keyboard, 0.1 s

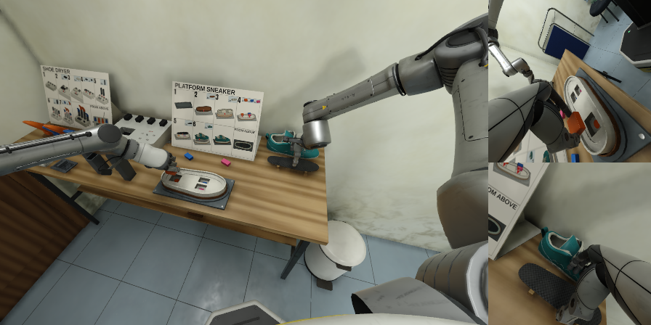R 213 567 573, -9 100 2, 21 0 98, 77, tips 11 4 134, 25 98 135, 7 98 135, -11 98 131. L -276 535 472, 14 87 47, -97 2 25, 22, tips 14 -24 134, 16 -74 135, 7 -48 67, -11 -47 60. Base. Camera 631, 0 73 69, 100 0 0

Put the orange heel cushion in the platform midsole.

R> x1 L> f2 x15
